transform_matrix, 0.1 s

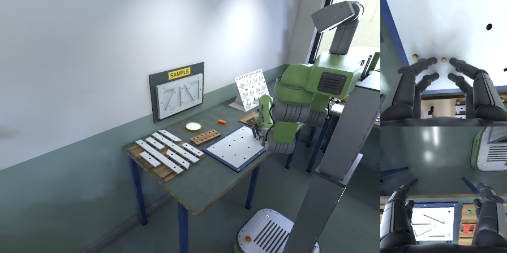R 150 -602 129, 0 0 -100, 0 100 0, 126, tips 18 -74 147, 18 74 147, -18 74 147, -18 -74 147. L 355 -181 33, 0 0 -100, 99 -11 0, 23, tips 18 18 147, 18 -20 147, -18 -17 147, -18 17 147. Base. Camera -185 959 809, 63 -59 -51, -68 -73 0
right matrix: -1.000 0.000 -0.002 0.150 0.000 1.000 0.002 -0.602 0.002 0.002 -1.000 0.129; gripper: 0.126; thumb: 0.018 -0.074 0.147; index: 0.018 0.074 0.147; middle: -0.018 0.074 0.147; ring: -0.018 -0.074 0.147
left matrix: 0.108 0.994 0.003 0.355 0.994 -0.108 0.003 -0.181 0.004 0.002 -1.000 0.033; gripper: 0.023; thumb: 0.018 0.018 0.147; index: 0.018 -0.020 0.147; middle: -0.018 -0.017 0.147; ring: -0.018 0.017 0.147
base: 0.000 0.000 0.000

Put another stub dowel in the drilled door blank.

left matrix: 0.108 0.994 0.003 0.363 0.994 -0.108 0.003 -0.175 0.003 0.003 -1.000 0.057; gripper: 0.021; index: 0.018 -0.018 0.147
